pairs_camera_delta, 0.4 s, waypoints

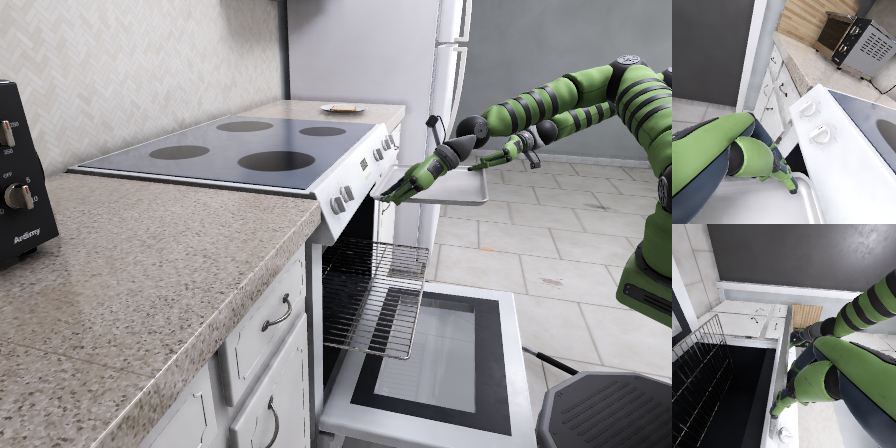R 405 -168 1269, -89 33 32, -27 19 -94, 0, tips 16 30 147, 16 51 145, 6 36 74. L 119 -66 1029, -71 44 55, 28 -55 79, 0, tips 16 -31 146, 15 -47 143, 6 -36 73. Camera 1215, 0 -91 -40

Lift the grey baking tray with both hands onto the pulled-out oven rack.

R: position x=+0 y=+43 z=+19 rotation rx=+0.4 ry=+0.9 rz=+0.1 thumb thumb_x=-2 thumb_y=+15 thumb_z=-2 index index_x=+1 index_y=-18 index_z=-8 middle middle_x=+1 middle_y=+0 middle_z=-2 | L: position x=+0 y=+43 z=+19 rotation rx=+0.2 ry=+0.1 rz=+0.1 thumb thumb_x=-2 thumb_y=-18 thumb_z=-2 index index_x=+3 index_y=+17 index_z=-9 middle middle_x=+0 middle_y=+0 middle_z=-2
